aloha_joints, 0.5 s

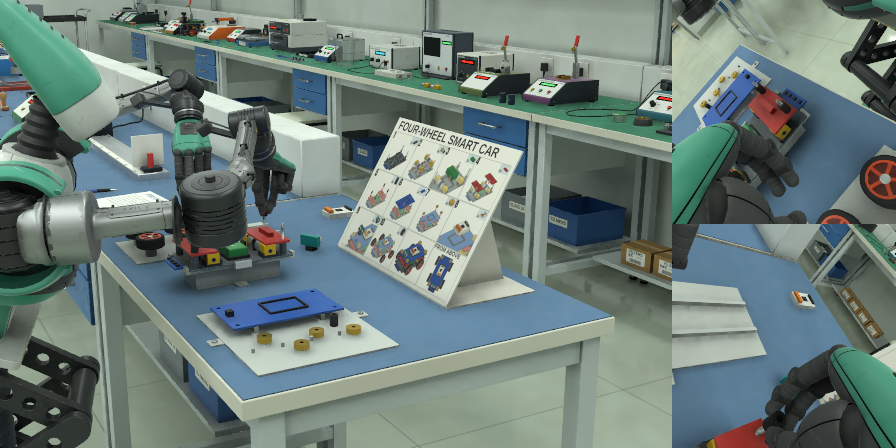R joints 111 7 -77 87 81 -64 23, 508 194 117, -3 8 -100, 50 86 6, 1, tips 15 37 124, 25 58 126, 6 49 124, -10 43 56, -22 42 50. L joints 101 99 -61 122 136 -90 -59, 357 302 138, 0 0 -100, 0 100 0, 19, tips 15 -29 125, 23 -64 125, 6 -64 125, -10 -40 66, -22 -39 60. Torso joints 113. Base. Camera 335 -1601 583, 17 95 -27, 98 -18 -1
[1.770, 1.725, -1.063, 2.130, 2.375, -1.576, -1.032, 0.20, 0.015, -0.029, 0.125, 0.023, -0.064, 0.125, 0.006, -0.064, 0.125, -0.010, -0.040, 0.066, -0.022, -0.039, 0.060, 1.937, 0.126, -1.348, 1.519, 1.412, -1.125, 0.402, 0.01, 0.015, 0.037, 0.124, 0.025, 0.058, 0.126, 0.006, 0.049, 0.124, -0.010, 0.043, 0.056, -0.022, 0.042, 0.050, 0.113, 0.000, 0.000, 0.000]

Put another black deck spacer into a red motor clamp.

[1.769, 1.725, -1.063, 2.130, 2.375, -1.577, -1.032, 0.20, 0.015, -0.030, 0.125, 0.023, -0.065, 0.125, 0.006, -0.064, 0.125, -0.010, -0.040, 0.066, -0.021, -0.039, 0.060, 1.917, 0.133, -1.361, 1.531, 1.393, -1.109, 0.407, 0.00, 0.016, 0.044, 0.122, 0.022, 0.049, 0.122, 0.006, 0.051, 0.125, -0.011, 0.043, 0.056, -0.021, 0.041, 0.051, 0.113, 0.000, 0.000, 0.000]
